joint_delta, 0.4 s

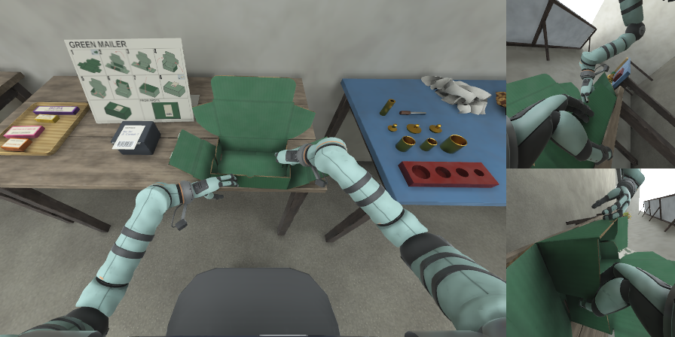R joints 32 32 -28 105 62 -66 -37, 531 -107 823, 59 -6 -80, 10 100 0, 0, tips 13 33 104, 18 42 105, 3 42 105. L joints 6 21 -13 113 92 -61 -40, 411 80 816, 26 -53 -81, -36 72 -59, 54, tips 13 -6 105, 18 -73 105, 3 -72 105. Torso joints 228. Base. Head 0 48. Camera 142 0 1340, 56 0 -83, 0 -100 0

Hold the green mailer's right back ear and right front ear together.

R411473498536297669387500t502525488i498483492m501491495 L498503501506499499506501t500500500i500500500m500498501 B500500500
